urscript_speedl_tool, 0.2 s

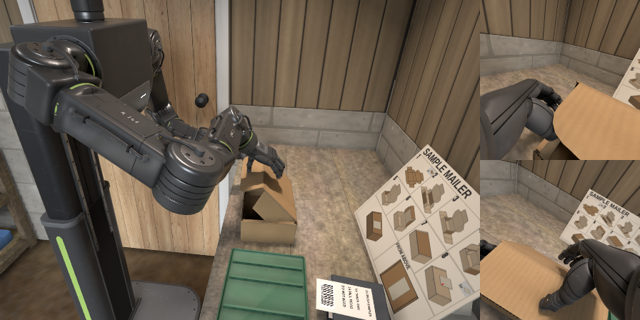R 77 442 744, 1 96 28, 100 0 -4, 70, tips 13 -2 104, 18 80 106, 3 80 105, -11 81 102, -23 81 89. L 76 503 859, 66 62 -43, -59 6 -80, 30, tips 13 -18 105, 17 -61 105, 3 -60 105, -11 -61 102, -23 -63 91. Base. Camera 1440, 1 48 88, 100 -2 0

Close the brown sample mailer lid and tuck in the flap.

speedl(in_tool([0.000, 0.000, 0.000, 0.00, 0.00, 0.00]), a=5) # right
rq_move(34) # right
set_thumb([0.000, 0.000, 0.000]) # right
set_index([0.000, 0.000, 0.000]) # right
set_middle([0.000, 0.000, 0.000]) # right
set_ring([0.000, 0.000, 0.000]) # right
set_little([0.000, 0.000, 0.000]) # right
speedl(in_tool([-0.023, 0.005, -0.033, 0.00, 0.00, 0.00]), a=5) # left
rq_move(159) # left
set_thumb([0.000, 0.000, 0.000]) # left
set_index([0.000, 0.000, 0.000]) # left
set_middle([0.000, 0.000, 0.000]) # left
set_ring([0.000, 0.000, 0.000]) # left
set_little([0.000, 0.000, 0.000]) # left
set_base([0.000, 0.000, 0.00])
